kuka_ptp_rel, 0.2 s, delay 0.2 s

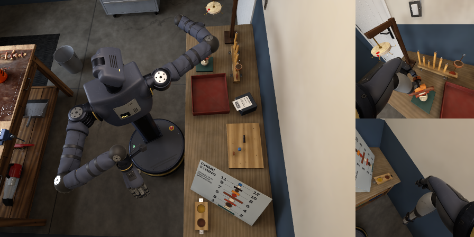R joints 93 31 -68 116 -115 105 -104, 497 -74 1263, 0 0 -100, 100 0 0, 96, tips 15 -12 123, 21 106 124, 4 106 125, -13 107 122, -28 104 102. L joints 70 98 122 96 -52 -97 -78, -231 631 1096, 40 14 -91, 31 -95 0, 0, tips 17 -37 124, 17 -56 125, 6 -45 63, -10 -43 56, -22 -42 51. Torso joints 821. Camera 783 125 2424, -39 7 -92, 43 90 -12

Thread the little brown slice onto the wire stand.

R: PTP_REL {A1 -0.02, A2 0.05, A3 0.01, A4 0.02, A5 0.00, A6 -0.02, A7 -0.02}
L: PTP_REL {A1 2.64, A2 0.96, A3 0.96, A4 -0.84, A5 0.00, A6 2.69, A7 -2.37}
L: GRIP(0.2)
